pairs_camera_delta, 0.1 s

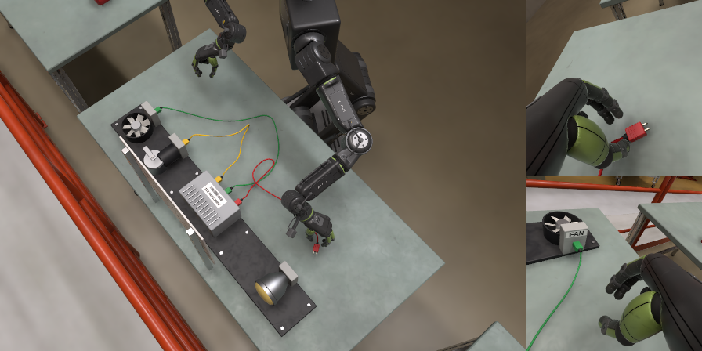R -223 -393 1950, -9 65 75, -98 -20 6, 30, tips 15 24 124, 23 69 125, 6 69 125, -10 40 66, -22 39 60. L 193 231 1792, -1 56 83, -96 -23 14, 29, tips 15 -25 125, 24 -69 125, 6 -69 125, -10 -40 66, -22 -39 59. Base. Camera 1787, -3 -41 -91

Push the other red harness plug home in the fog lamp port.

R: rotation rx=+0.1 ry=+0.0 rz=+0.0 thumb thumb_x=+0 thumb_y=+0 thumb_z=+0 index index_x=+0 index_y=+0 index_z=+0 middle middle_x=+0 middle_y=-1 middle_z=+0 ring ring_x=+0 ring_y=+0 ring_z=+0 little little_x=+0 little_y=+0 little_z=+0 | L: position x=-1 y=+16 z=+15 rotation rx=-0.5 ry=+0.0 rz=-0.5 grip=-1 thumb thumb_x=+0 thumb_y=+0 thumb_z=+0 ring ring_x=+0 ring_y=+0 ring_z=+0 little little_x=+0 little_y=+0 little_z=+0 | base forward=+0 left=+0 turn_left=+0.0
